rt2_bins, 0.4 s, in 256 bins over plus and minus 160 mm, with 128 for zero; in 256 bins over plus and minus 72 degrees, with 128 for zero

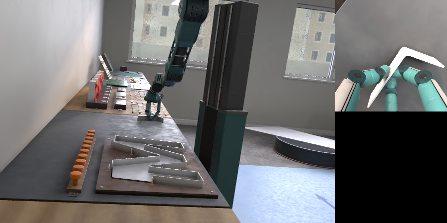R 14 -528 24, 1 0 -100, -7 100 0, 0, tips 0 -10 152, 6 3 150, -5 3 151. Base. Camera 673 1214 422, -39 -90 -19, -92 38 11

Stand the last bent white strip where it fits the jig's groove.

0 128 128 148 128 128 128 175 128 128 128 128 128 128 128 128 128 128 128 128
